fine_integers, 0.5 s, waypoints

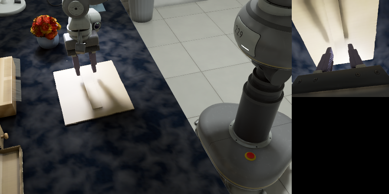R 709 -5 790, 1 0 -100, 100 4 1, 40. Camera 770 831 1403, -22 -71 -67, -96 30 0
70927,-542,78996,21737,22648,92,4003

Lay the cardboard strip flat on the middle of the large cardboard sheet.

70927,-543,88396,21788,22698,38,7841
